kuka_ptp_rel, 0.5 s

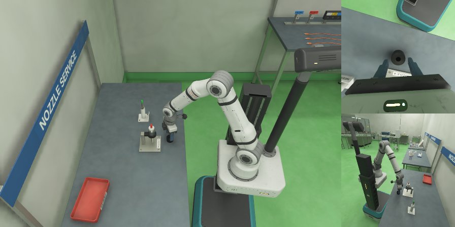R joints 112 27 118 1 35 -51, -112 -429 49, 0 -1 -100, 88 47 0, 55. Torso joints 440. Base. Camera 848 -293 1244, -69 -9 -72, -14 99 0

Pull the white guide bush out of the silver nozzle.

PTP_REL {A1 -0.20, A2 -12.87, A3 0.09, A4 4.85, A5 2.83, A6 16.59}
